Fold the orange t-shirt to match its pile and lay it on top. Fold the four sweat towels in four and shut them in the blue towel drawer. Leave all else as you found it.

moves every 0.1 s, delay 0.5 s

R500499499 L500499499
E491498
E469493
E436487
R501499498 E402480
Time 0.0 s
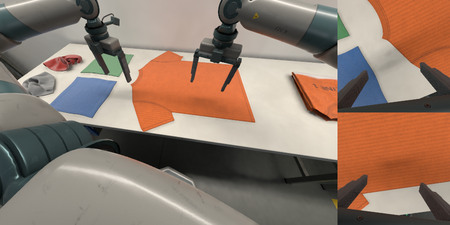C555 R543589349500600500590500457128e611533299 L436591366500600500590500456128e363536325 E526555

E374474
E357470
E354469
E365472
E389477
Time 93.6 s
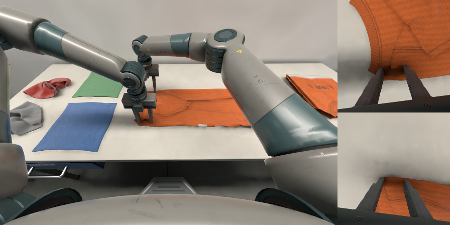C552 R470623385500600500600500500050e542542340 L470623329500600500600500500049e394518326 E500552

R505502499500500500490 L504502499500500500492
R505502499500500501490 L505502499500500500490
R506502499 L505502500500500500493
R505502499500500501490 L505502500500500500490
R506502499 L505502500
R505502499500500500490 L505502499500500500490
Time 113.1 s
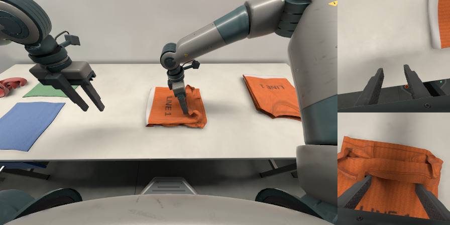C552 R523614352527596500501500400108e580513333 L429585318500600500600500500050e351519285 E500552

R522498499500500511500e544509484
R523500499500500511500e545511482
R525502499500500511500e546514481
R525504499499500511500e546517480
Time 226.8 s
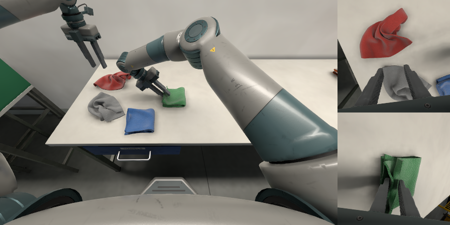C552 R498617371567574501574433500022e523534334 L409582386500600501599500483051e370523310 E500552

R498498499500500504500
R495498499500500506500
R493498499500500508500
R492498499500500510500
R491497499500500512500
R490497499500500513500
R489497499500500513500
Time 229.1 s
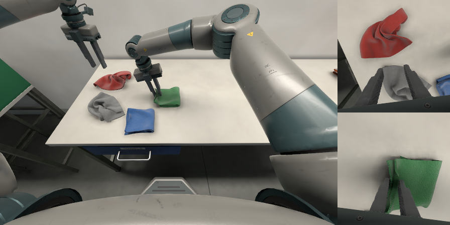C552 R483616371523597500597477500022e544528338 L409582386500600501599500483051e370523310 E500552

R499481499
R500489498
hold
hold
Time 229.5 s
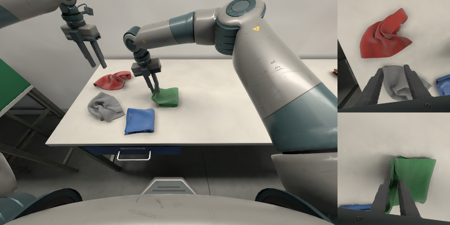C552 R481607371521598500598479501022e544523337 L409582386500600501599500483051e370523310 E500552

hold
hold
hold
R509495498500501501500 L502499496500501501500
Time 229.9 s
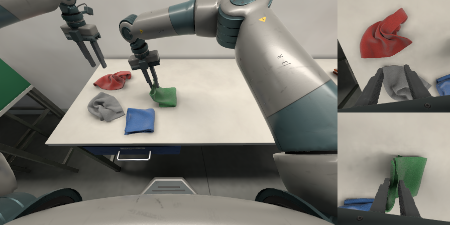C552 R481601371521598500598479501022e543520336 L409581386500600501599500483051e370523310 E500552

R517490497500502503500 L503499493500501501497
R529484495501504504500 L504500489500502500500
R539479493501505506500 L505500485500503500500
R547476490501506507500 L505501482500504500500e493500494
R553474488500506507500 L505502480500505500500e492499492
R556474487500506508500 L506502479500505500500
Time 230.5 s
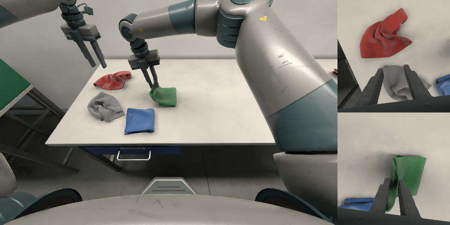C552 R482601371521598500598479500022e546519336 L410581386500600501598500483050e370523310 E500552

R558475486500506508500e571486485 L506502479500505500497
R559477485500507508500 L506503479500505500500
R559479485500507507500 L506502479499505500500
R559483484500507506500 L506502479499505500500
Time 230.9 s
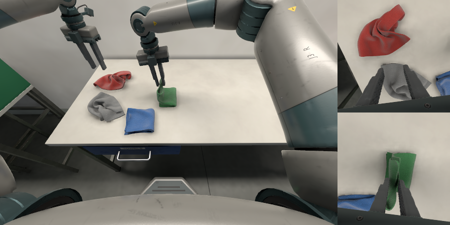C552 R493595369515599500599485495022e564514335 L411582382500600501598500479048e367523308 E500552

R560485484500507505500 L506502479499505500500
R561487483500506504500e561500472 L506503479500505500500
R562488482500507502500e557499470 L506502478500505500497
R562490480499507501500e554500468 L506502478500505500500
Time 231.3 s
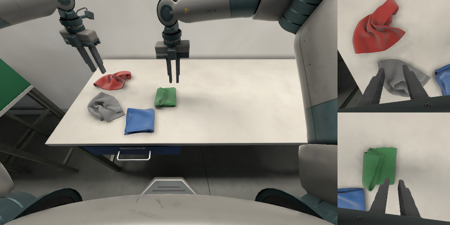C552 R513587365505600500599495487022e587509330 L412583375500600501596500473045e364523304 E500552

R562490479499507500500 L506502478500505500500
R562492478499507500500 L505502479500505500500
R562493478499507499500 L506502479500505500500
R559494478500506499500e545508464 L505502480499505500500
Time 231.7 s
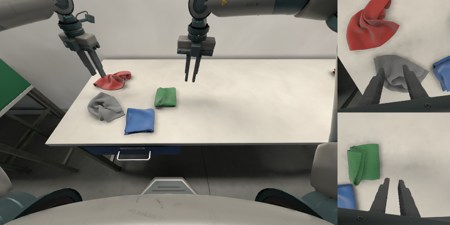C552 R529583361500600501598500481022e607509321 L413584370500600500595500469045e361524302 E500552

R555495479500506499500e540508465 L505502481499505500500
R546496482500505500500e533507469 L504502484
R536498485499504500500 L503501487500503500500
R523499490
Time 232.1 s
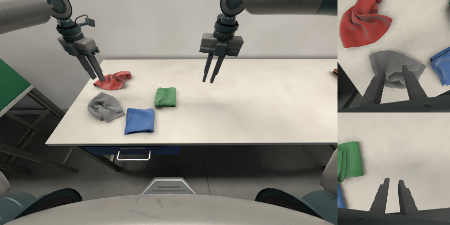C552 R548580355499600500596501474022e624510310 L415585363500600501593501464042e359524299 E500552

hold
L500500498
hold
R501499499
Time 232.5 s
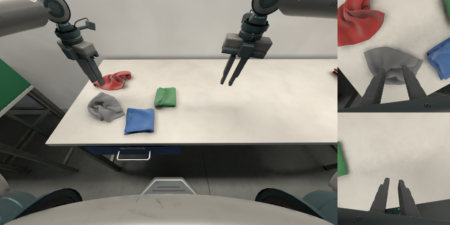C552 R565579349499600501595501468022e636513299 L416586358499600500591501459042e357525297 E500552

hold
L501499498500500500497
L502501497500498500497
L504503496500495500500
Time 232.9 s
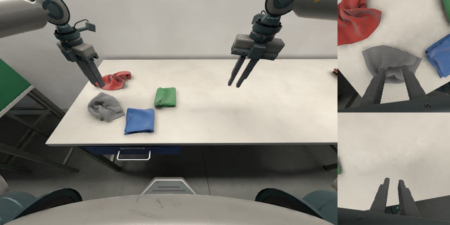C552 R569579347500600500594500466022e638514297 L417586357500600500591501458042e356525297 E500552

L507507494500491500500
L510509492500487501500
L512511491500485501500
L513512490500483502500e506498507
L514514489500482501500e506499507
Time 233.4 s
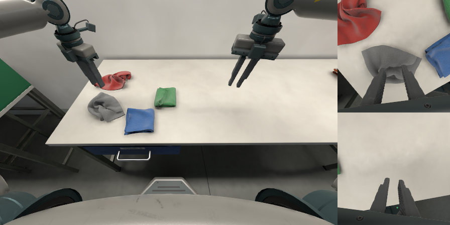C552 R569579347500600500594500466022e638514297 L417587357500600500591500459039e356525297 E500552

L515514488500481502500e507498508
L515514488500480501500e507499508
L515514489500480501497
L514514489500481501500
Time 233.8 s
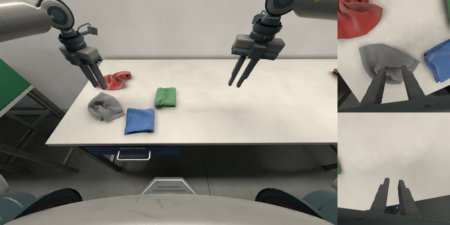C552 R569579347500600500594500466022e638514297 L420590355499600500596501472039e357526298 E500552

L514515488500481502500
L514514488500481502500
L515514488500481502500
L514514488500481501500
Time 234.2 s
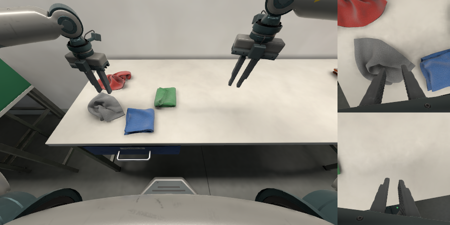C552 R569579347500600500594500466022e638514297 L424594351497600500600503492038e359525300 E500552

L514515488499481501500
L514515488500481501500
L514514489500481501500
L514513489500482501500e511499511
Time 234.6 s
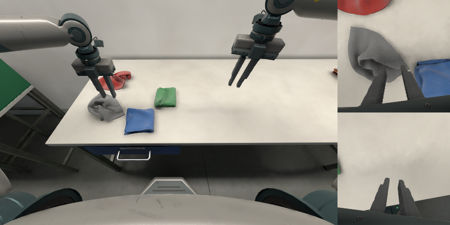C552 R569579347500600500594500466022e638513297 L429599348495600499599505513036e361525303 E500552

L513512490500483501500
L511510491500486501500
L508508492500489501500
L505505495500493500500
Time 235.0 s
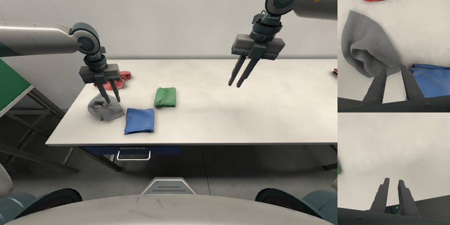C552 R569579347500600500594500466022e638513297 L433604345494600497594507533036e364526306 E500552

L503502497500496500500
hold
hold
hold
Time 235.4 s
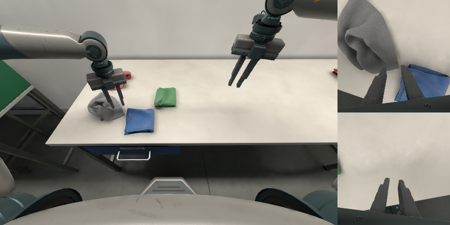C552 R569579347500600500594500466022e638514297 L437608342493600496587508549036e366525309 E500552

L498503499
L497506498
L495513498
L494517498
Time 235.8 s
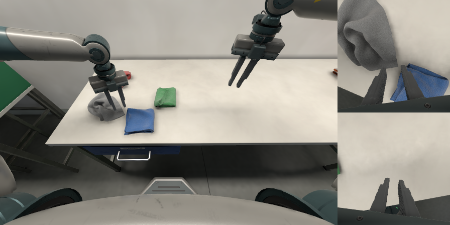C552 R569579347500600500594500466022e638514297 L438609341493600496584509553036e367526309 E500552

L495521498
L497523498
L498524498
L499524499
L500520499
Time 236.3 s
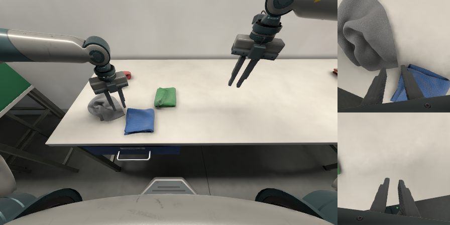C552 R569579347500600500594500466022e638514297 L437612341493600496584508553036e366528309 E500552

L500516499
hold
hold
L500503499500500500497
